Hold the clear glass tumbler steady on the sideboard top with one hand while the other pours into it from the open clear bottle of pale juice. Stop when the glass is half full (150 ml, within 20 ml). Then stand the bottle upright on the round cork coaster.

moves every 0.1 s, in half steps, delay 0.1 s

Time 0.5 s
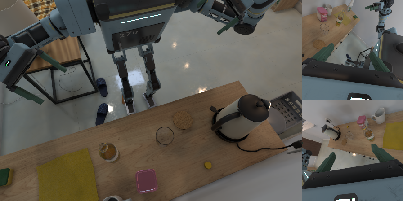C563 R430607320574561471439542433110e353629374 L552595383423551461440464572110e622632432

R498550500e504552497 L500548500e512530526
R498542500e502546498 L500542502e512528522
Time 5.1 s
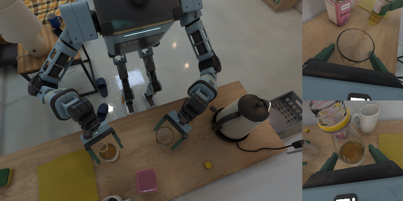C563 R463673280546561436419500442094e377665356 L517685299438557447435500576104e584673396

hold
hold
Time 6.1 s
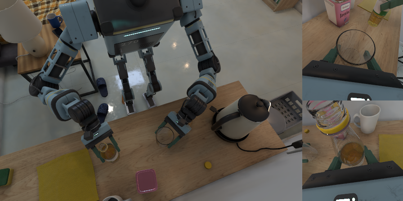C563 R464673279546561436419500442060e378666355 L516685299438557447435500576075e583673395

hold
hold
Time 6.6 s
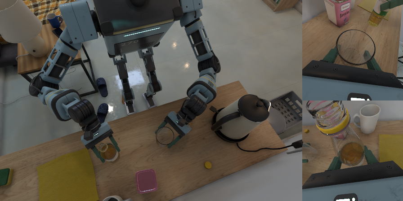C563 R464673279546561436419500442060e378666355 L516685299438557447435500576075e583673395

R500478500
R506462499498496502500
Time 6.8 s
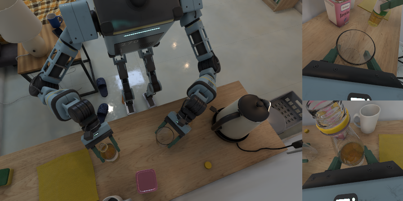C563 R464673280546562436419500442060e378666355 L516685299438557447435500576075e583673395

R514458502499492506500
R525466504498486512500
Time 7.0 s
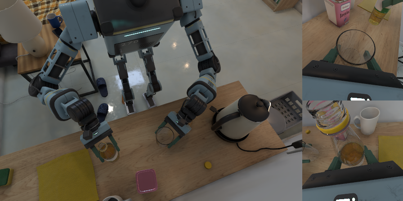C563 R464670279546562436419499441060e379664353 L516685299438557447435500576075e583673395

R535478505497478517500
R541488506495474519500
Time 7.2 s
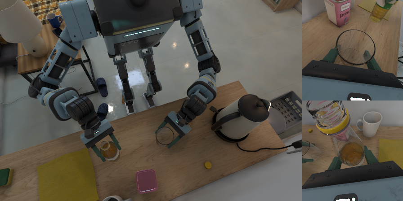C563 R467666280546563438422495437060e381663350 L516685299438557447435500576075e583673395

R543494505495474521500
R546496507495472521500
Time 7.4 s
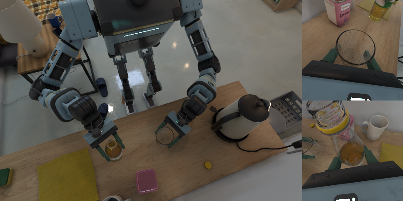C563 R471665280548566442430489430060e385661347 L516685299438557447435500576075e583673395

R546498507495472521500
R543498505497472521500
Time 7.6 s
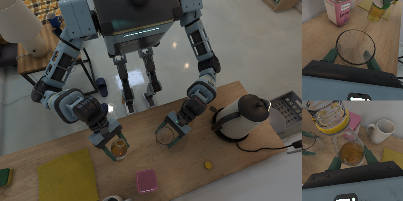C563 R476665281548569446439482423060e389660344 L516685299438557447435500576075e583673395

R543496505497472523500
R544496507496472523500
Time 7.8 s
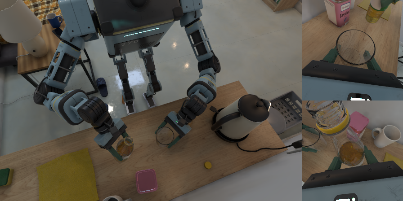C563 R481665281548572450449477417060e393658341 L516685299438557447435500576075e583673395

R544498507495474521500
R539500506495476521500
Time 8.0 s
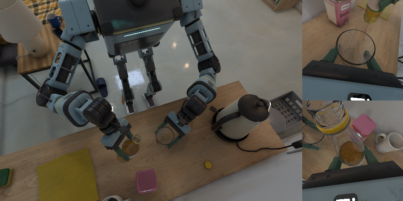C563 R486664282546576454461471413060e398656337 L516685299438557447435500576075e583673395

R533502505494478523500
R525506504490484526500
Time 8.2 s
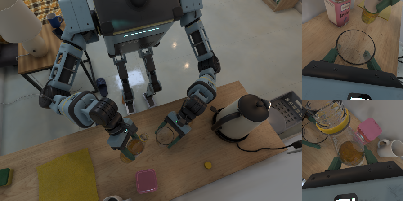C563 R490665283545579457471467410060e403655335 L516685299438557447435500576075e583673395

R514512502488492528500
R506516501484496529500
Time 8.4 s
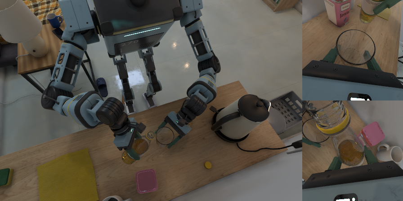C563 R493666283540581457481462410060e407653333 L516685299438557447435500576075e583673395

R500518500482498529500
R498518500484500529500
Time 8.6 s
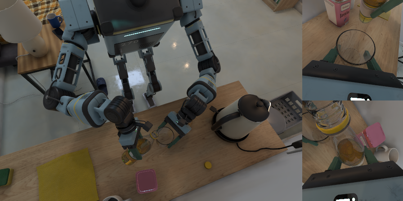C563 R494668283531583453487455412060e410651332 L516685299438557447435500576075e583673395

R496516499484502529500
R493512497484500527500
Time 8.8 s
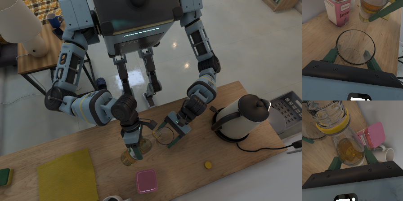C563 R494670283522583448493448415060e412651331 L516685299438557447435500576075e583673395

R491510495486500525500
R491508497491500518500
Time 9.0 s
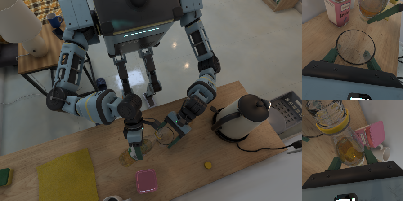C563 R493672283514581443498443418060e414650330 L516685299438557447435500576075e583673395

R496502499494500511500
hold
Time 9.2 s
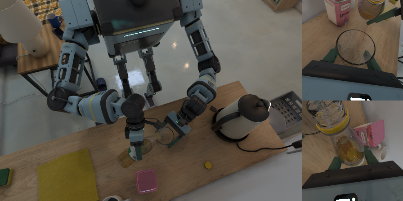C563 R492673282508580440502440420060e415649330 L516685299438557447435500576075e583673395

R500498500
hold
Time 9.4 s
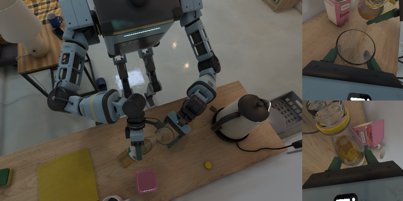C563 R492673282506579439504439421060e416649330 L516685299438557447435500576075e583673395

hold
R498502500495500509500
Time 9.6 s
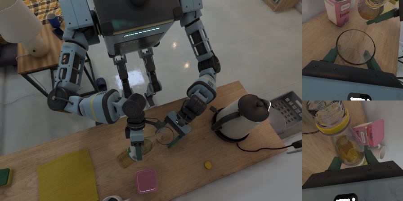C563 R492673282506579439504439421060e416649330 L516685299438557447435500576075e583673395

R496502501491500518500e509480493
R494498499488500524500e512464488 L502500502
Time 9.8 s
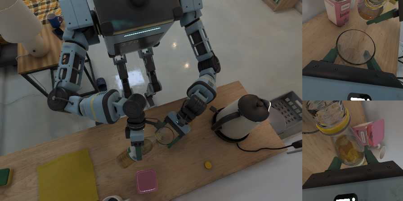C563 R492673282504578438505438422060e416649330 L516685299438557447435500576075e583673395

R489490496484502529500e516458487
R491484495483500531500e522454488
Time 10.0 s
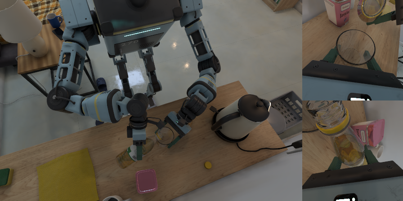C563 R491673282497576435511435425060e418645329 L516685299438557447435500576075e583673395

R493478497483500531500e527454490
R496478499484500527500e523452490
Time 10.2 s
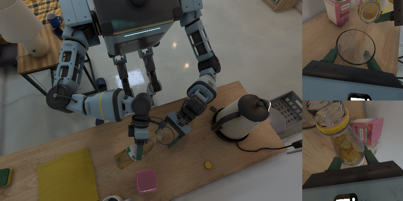C563 R490672281489570430519432429060e420640327 L516685299438557447435500576075e583673395

R498482498489500520500e519456493 L500500500
R498484498492500513500e515466496
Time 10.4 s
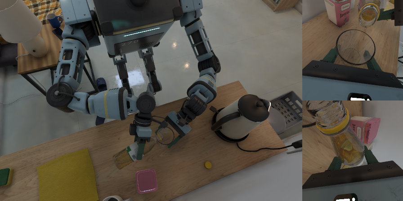C563 R489670281482564426526430433060e423635326 L517685299438557447435500576075e583673395

R500488500495500509500e512478498
R500492502497500507500e508480499
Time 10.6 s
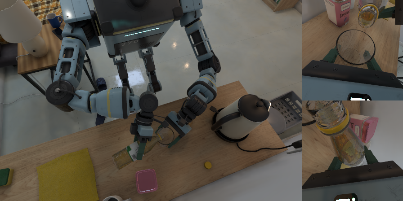C563 R489668280478561424530430435060e424631326 L517685299438557447435500576075e583673395

Re508482499
R500496500498500502500e506484499
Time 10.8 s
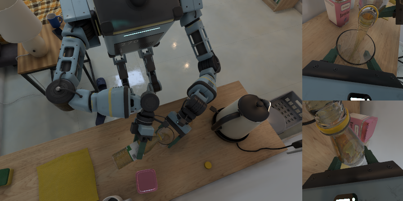C563 R489667280477560423531430436060e425629326 L517685299438557447435500576075e583673395

R500496500498500502500e506482499
R502494502498500502500e504480499
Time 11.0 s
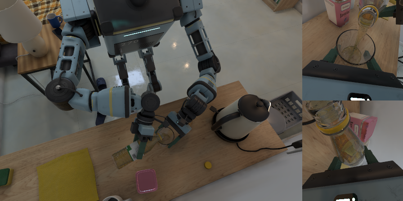C563 R489667280476559423532430436060e426628326 L517685299438557447435500576075e583673395

R502496502e504482499
R500496500498500502500e502482500
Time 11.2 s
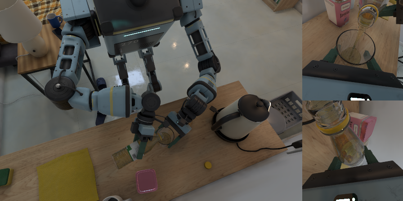C563 R489667280476558423532430437060e426626325 L517685299438557447435500576075e583673395

Re502484500
R500496500
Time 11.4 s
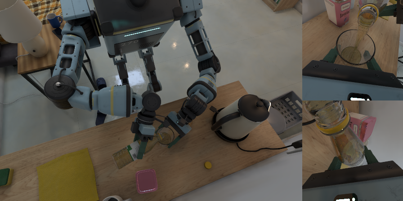C563 R489667280475558422533430437060e427624325 L517685299438557447435500576075e583673395

R500496502498500502500e506482501
R500496502e506478501
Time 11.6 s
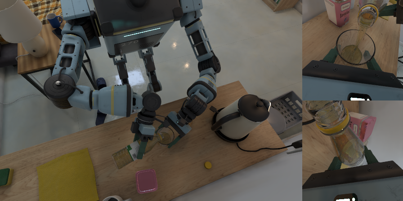C563 R489667280475558422533430437060e427623325 L517685299438557447435500576075e583673395

R500496500e506480501
R500498500500500502500e506484501
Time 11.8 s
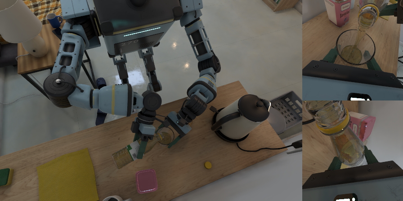C563 R489666280475557422533429438060e427620326 L517685299438557447435500576075e583673395

R500494500498500502500e506484501
R500496502498500502500e506484501
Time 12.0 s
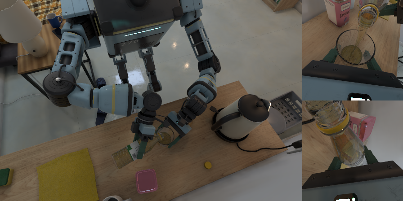C563 R489666280474557422534430438060e428618326 L517685299438557447435500576075e583672395

Re506488501
hold
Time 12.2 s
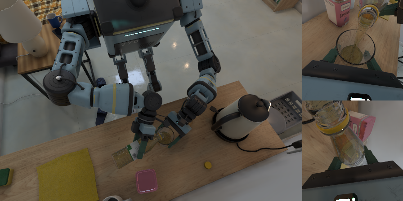C563 R489666281474556422534430438060e429617326 L517685299438557447435500576075e583673395

R500498500500500502500
hold
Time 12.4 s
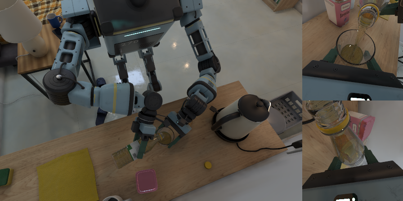C563 R489666281474556421534429438060e429616326 L517685299438557447435500576075e583673395

hold
hold
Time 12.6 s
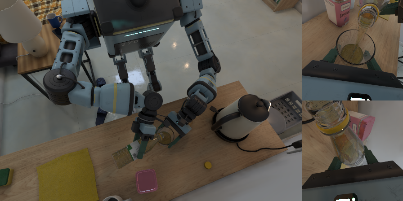C563 R489665280474556422535430438060e429616326 L517685299438557447435500576075e583673395

hold
R500498500498500500500
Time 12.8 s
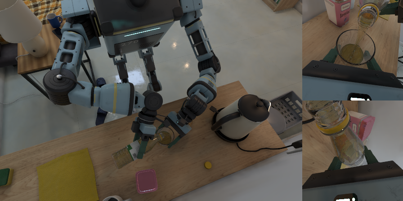C563 R489665280474556421535430438060e429616326 L517685299438557447435500576075e583673395

R500498500498498500500
hold
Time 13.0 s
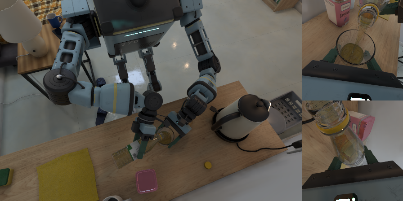C563 R489665280473556421535429438060e429616326 L517685299438557447435500576075e583673395

hold
hold
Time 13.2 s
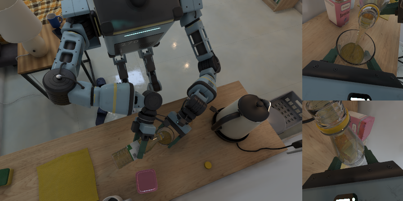C563 R489665280474555421536429439060e429616326 L517685299438557447435500576075e583673395

hold
hold
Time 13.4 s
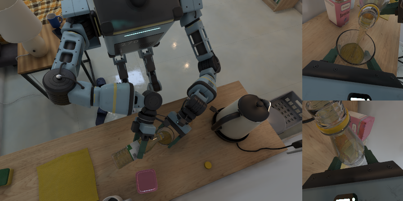C563 R489665280474555421536429439060e429616326 L517685299438557447435500576075e583673395

hold
R500498502
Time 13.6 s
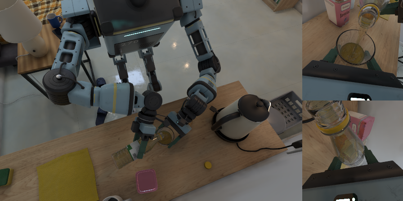C563 R489665280474555421536429439060e429616326 L517685299438557447435500576075e583673395

R500498502500502500500
hold
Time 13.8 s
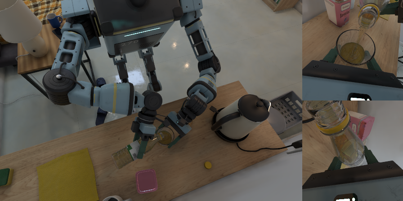C563 R489665280474555421536429439060e429616326 L517685299438557447435500576075e583673395

hold
hold
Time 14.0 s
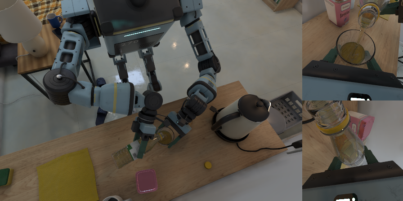C563 R489665281474555421535429439060e429616326 L517685299438557447435500576075e583673395

hold
hold
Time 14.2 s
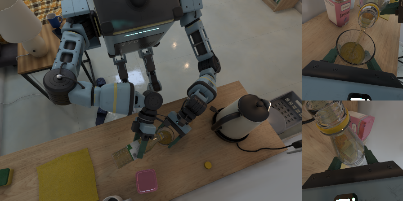C563 R489665281474555421535429439060e429616326 L517685299438557447435500576075e583673395

hold
hold
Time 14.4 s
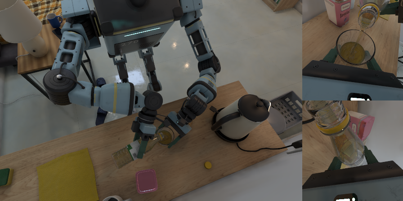C563 R489665281474555421535429439060e429616326 L517685299438557447435500576075e583673395

hold
hold
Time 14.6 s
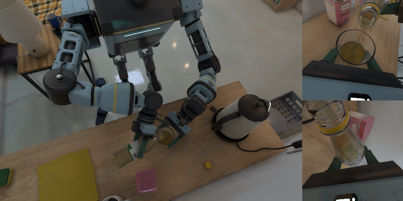C563 R489665281474555421535429439060e429616326 L517685299438557447435500576075e583673395

hold
R500502500501500496500
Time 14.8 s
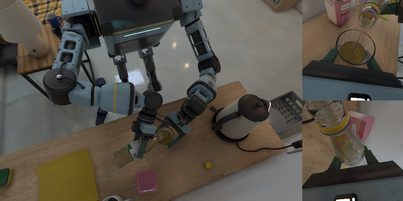C563 R489665281474555421535429439060e429616326 L517685299438557447435500576075e583673395

R500508500505500491500
R502518500510500484500
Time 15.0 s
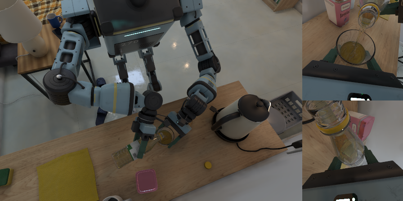C563 R489665281474556421534429438060e429616326 L517685299438557447435500576075e583673395

R502524502512498476500
R504524501516498471500
